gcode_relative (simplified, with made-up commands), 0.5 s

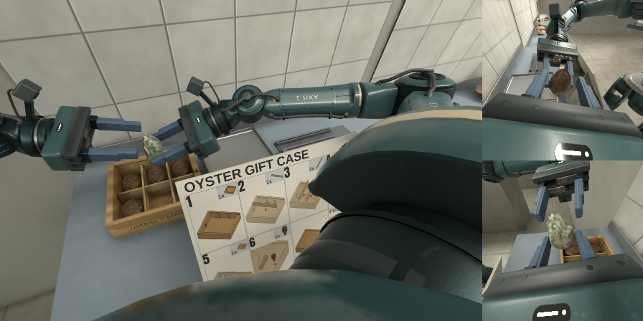R 455 -152 265, 41 85 -33, 91 -36 18, 47. L 464 -119 303, -49 -84 -22, -83 53 -18, 56. Base. Head -42 46. Camera 89 -55 577, 52 -47 -72, -67 -74 0

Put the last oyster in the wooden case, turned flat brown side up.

T1 G91 G1 X0.0 Y0.0 Z0.0 A0.0 B0.0 C0.0 S37.1
T2 G91 G1 X-9.0 Y-16.0 Z-4.1
